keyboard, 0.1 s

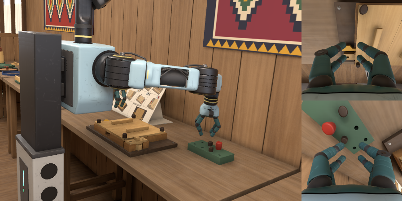R 276 421 1326, -1 99 10, -100 -2 9, 32, tips 19 -24 131, 19 24 131, -19 24 131, -19 -24 131. L -154 379 1573, 0 100 0, 59 0 -81, 25, tips 18 20 131, 19 -21 131, -19 -21 131, -19 21 131. Base. Camera 1313, 1 22 98, 100 -6 0

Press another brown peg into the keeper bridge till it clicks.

R> d2 s1
